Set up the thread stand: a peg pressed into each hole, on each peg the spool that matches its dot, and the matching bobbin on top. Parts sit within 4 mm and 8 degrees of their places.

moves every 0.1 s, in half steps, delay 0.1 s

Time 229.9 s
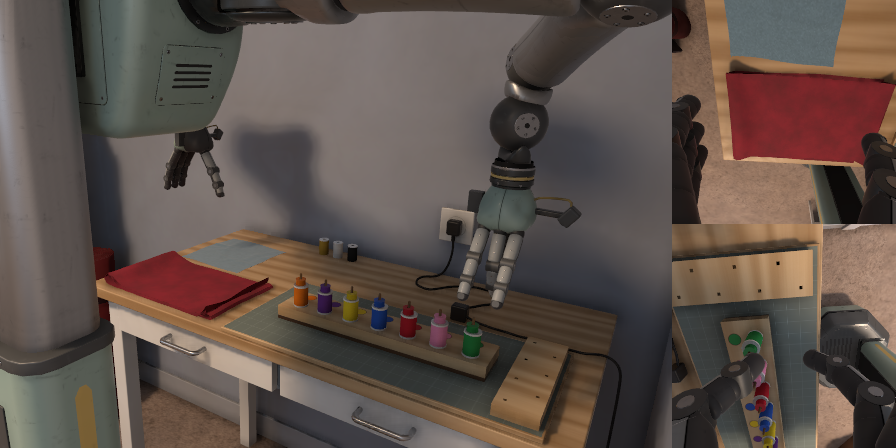C516 R560576437500600500447500415031t500474645i523603629m500524647r477603629e556478369 L415572567500600500584500446126t500576645i523426647m500426647r477426647e351468552

done
